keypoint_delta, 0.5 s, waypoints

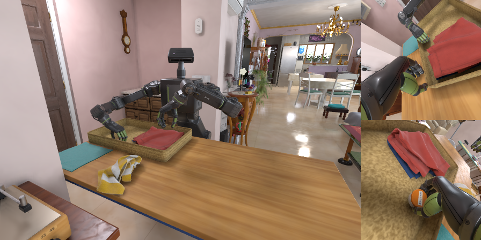R -392 467 1034, 0 100 0, 99 0 -12, 47, tips 15 15 125, 21 78 126, 4 75 126, -12 69 121, -28 72 109. L -66 306 866, -1 100 -8, 96 -1 -28, 28, tips 15 -25 124, 21 -69 125, 4 -68 126, -13 -69 122, -27 -71 109. Base. Camera 1295, 0 31 95, 100 1 0

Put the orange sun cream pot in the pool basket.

R500500500478500503520500498t500486500i500515500m500514500r500515501l500518500 L500500500496500502505500499t499501500i500500500m500500500r500501500l500501500 B500500500
